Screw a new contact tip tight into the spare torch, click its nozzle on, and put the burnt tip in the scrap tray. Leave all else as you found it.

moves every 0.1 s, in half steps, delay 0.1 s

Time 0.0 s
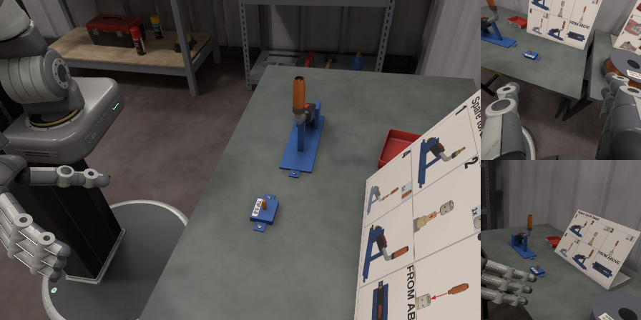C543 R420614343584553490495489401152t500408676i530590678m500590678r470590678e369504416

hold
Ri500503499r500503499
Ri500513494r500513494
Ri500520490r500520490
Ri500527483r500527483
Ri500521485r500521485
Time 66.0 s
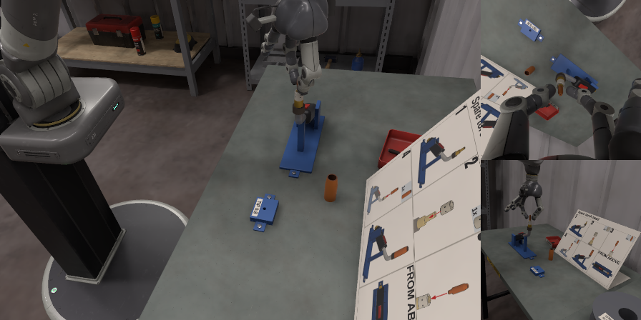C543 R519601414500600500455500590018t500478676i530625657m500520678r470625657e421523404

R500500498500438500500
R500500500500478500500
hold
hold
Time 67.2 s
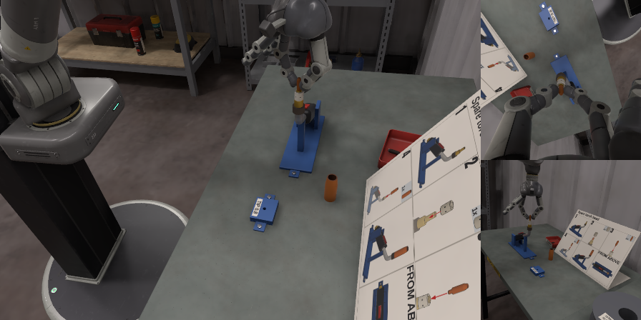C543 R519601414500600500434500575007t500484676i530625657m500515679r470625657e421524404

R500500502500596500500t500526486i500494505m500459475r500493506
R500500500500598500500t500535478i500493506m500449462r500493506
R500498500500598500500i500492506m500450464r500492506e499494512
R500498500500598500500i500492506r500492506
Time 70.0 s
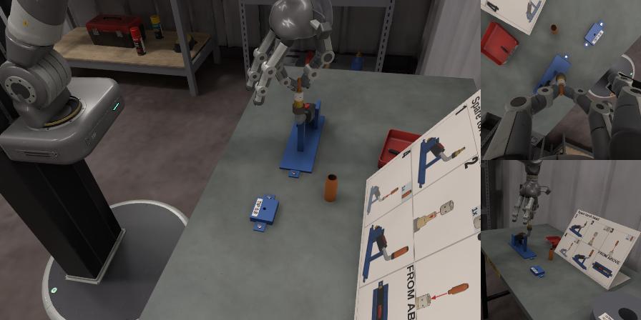C543 R519602414499600500400499494002t500487675i530595676m500512677r470596676e423518429

R500496500500530500500
hold
R498498500500500498500
hold
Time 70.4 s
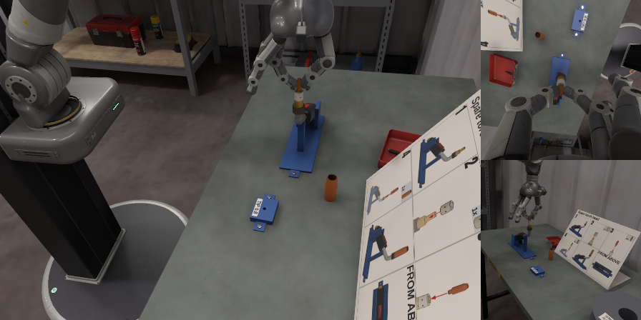C543 R519602414499600500402499517002t500487675i530595676m500512677r470596676e423518430

hold
Rt500532481m500452467r500499500
R500496500500504500500t500516492m500474487
Rt500499500m500499500r500501500
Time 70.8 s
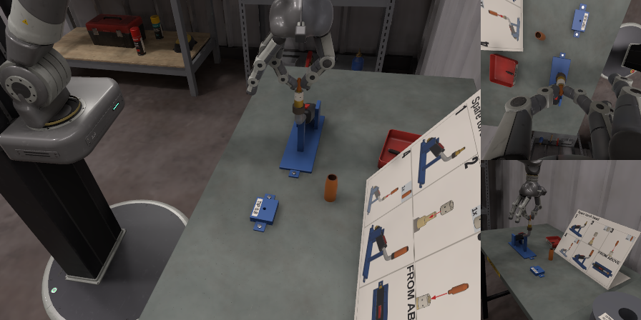C543 R519602414500600500402500518002t500486675i530595676m500512677r470595676e422518430

R500498500500492500500t500498500m500501500r500501500
R500498500500474500500t500498500m500502500
R500500500500444500500t500497499m500503499
R498500500500416500500t500495500i500510495m500504500r500509495
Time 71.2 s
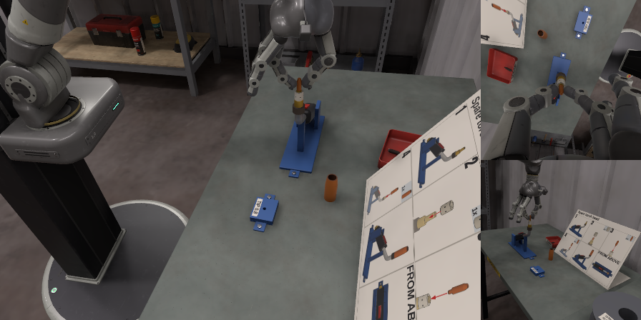C543 R519601414499600500400499504009t500483675i530595676m500515678r470596676e423518430

R498500500500402500500i500519489m500504500r500516491
R500500500500400500500i500520488r500520487
R500500500500402500500i500518488r500515490
R500500500502402500500i500511492r500512490
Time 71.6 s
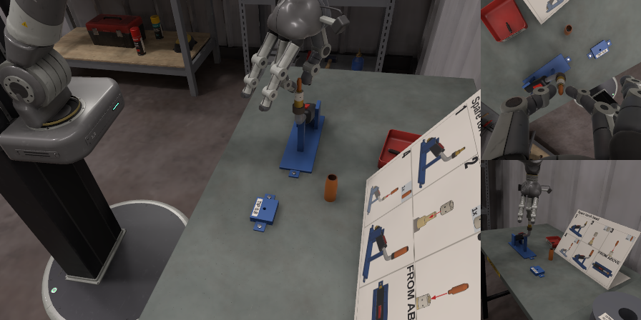C543 R519601414500600499430499428017t500479675i530617663m500519678r470616664e422518426

R500500500502402500500i500507494r500508493
R500500500500402500500r500504496e495502478
R500500500500402500500i500503498r500503497
R500500498502402500500r500503497
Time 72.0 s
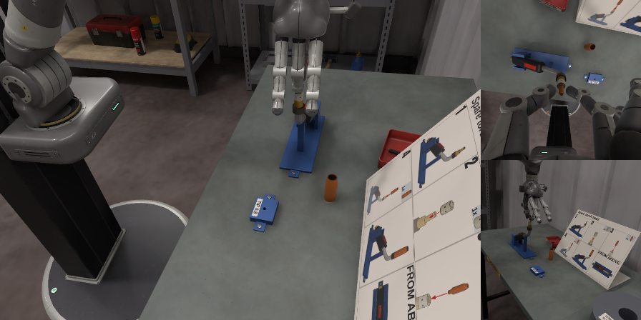C543 R519601415500600499491499400017t500479675i530623658m500520678r470619662e422518423

R500500500502402500500
R498500500500402500500r500503497
R498498500500402500500r500503497
R500498500500402500500
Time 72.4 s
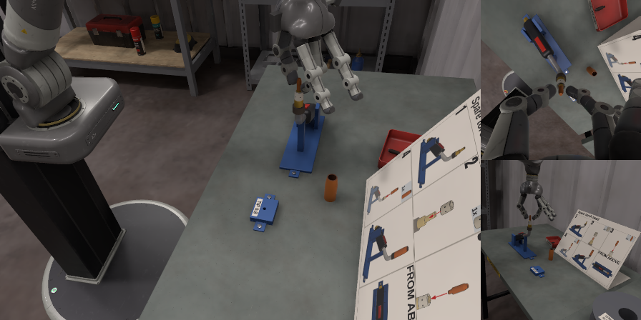C543 R519601414500600500562500422017t500479675i530625657m500520678r470617664e421519420

R500500500500402500500r500505496
R500500500500402500500r500506495
R500500500500402500500e499506478
R500500500500402500500r500505496
